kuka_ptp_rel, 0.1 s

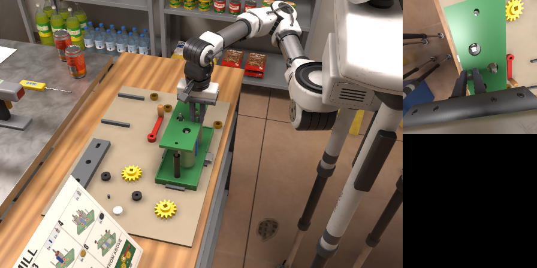R joints 75 101 -74 136 -70 93 -26, 554 -24 185, -1 0 -100, 100 0 -1, 16. Torso joints 678. Base. Camera 372 836 938, 14 -72 -68, -98 -22 3

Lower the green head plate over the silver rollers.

GRIP(0.1)
